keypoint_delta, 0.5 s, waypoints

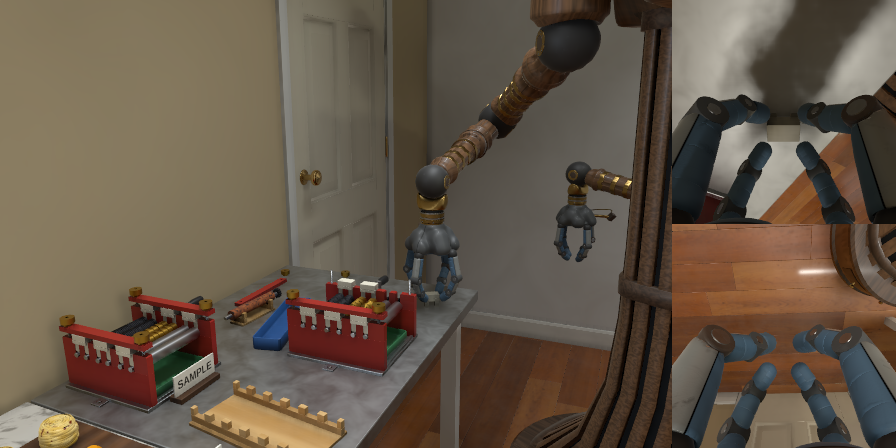R 802 584 1881, 0 100 0, -96 1 -27, 31, tips 0 -25 178, 26 0 179, 0 26 178, -26 0 179. L 226 508 1360, 0 100 0, 66 0 75, 48, tips 0 34 179, 34 0 179, 0 -34 179, -33 0 179. Base. Camera 1309, -1 23 97, 100 3 0

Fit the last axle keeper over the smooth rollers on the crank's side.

R500500500500500500500500500t500500500i500500500m500500500r500500500 L500504500489500491508500511t500491500i491500500m500509500r508500500 B500500500
